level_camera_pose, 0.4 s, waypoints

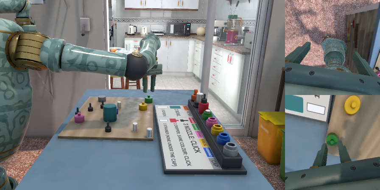R 33 311 1095, -1 100 1, -90 -1 -43, 28. L -571 154 1222, 0 100 0, 95 0 -32, 110. Base. Camera 384, 0 30 96, 100 -1 0
R508578524499600501410499457028 L357538555500600500595500468110 B500500500

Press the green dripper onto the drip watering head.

R508580523
